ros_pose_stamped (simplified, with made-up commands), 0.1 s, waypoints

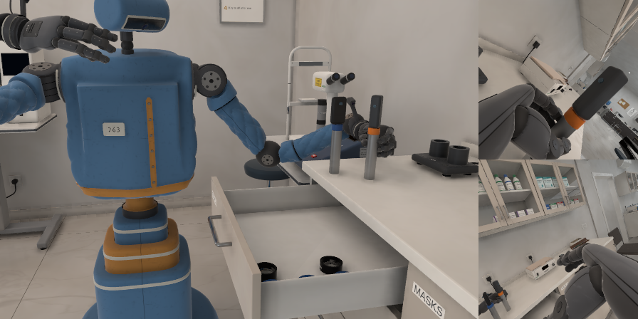R 528 -24 489, -28 84 -46, 87 43 25, 96, tips 17 -13 122, 29 106 123, 6 107 125, -18 107 121. L 449 644 249, 74 -65 -16, -67 -74 -5, 20, tips 17 -27 123, 25 -63 125, 6 -64 124, -14 -62 121. Camera 1390 88 498, -94 19 -28, 20 98 0
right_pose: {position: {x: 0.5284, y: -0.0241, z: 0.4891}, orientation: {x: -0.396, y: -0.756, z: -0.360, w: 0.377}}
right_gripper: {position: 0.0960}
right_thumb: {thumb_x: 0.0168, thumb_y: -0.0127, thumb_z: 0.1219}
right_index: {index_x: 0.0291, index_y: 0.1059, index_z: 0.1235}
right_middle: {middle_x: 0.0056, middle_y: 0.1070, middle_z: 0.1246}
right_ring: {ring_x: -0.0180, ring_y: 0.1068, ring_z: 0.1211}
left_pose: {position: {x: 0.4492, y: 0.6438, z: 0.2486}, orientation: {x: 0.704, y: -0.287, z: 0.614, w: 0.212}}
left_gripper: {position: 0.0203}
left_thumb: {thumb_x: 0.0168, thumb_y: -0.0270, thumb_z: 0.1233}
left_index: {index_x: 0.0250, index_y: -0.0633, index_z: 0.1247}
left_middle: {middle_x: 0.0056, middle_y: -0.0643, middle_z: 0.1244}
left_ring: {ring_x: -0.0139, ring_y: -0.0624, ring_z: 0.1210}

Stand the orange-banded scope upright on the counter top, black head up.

right_pose: {position: {x: 0.5281, y: -0.0248, z: 0.4895}, orientation: {x: -0.395, y: -0.756, z: -0.361, w: 0.377}}
left_pose: {position: {x: 0.4489, y: 0.6434, z: 0.2489}, orientation: {x: 0.704, y: -0.287, z: 0.613, w: 0.212}}
left_gripper: {position: 0.0074}
left_thumb: {thumb_x: 0.0167, thumb_y: -0.0260, thumb_z: 0.1233}
left_index: {index_x: 0.0250, index_y: -0.0633, index_z: 0.1257}
left_middle: {middle_x: 0.0056, middle_y: -0.0643, middle_z: 0.1254}
left_ring: {ring_x: -0.0139, ring_y: -0.0634, ring_z: 0.1210}
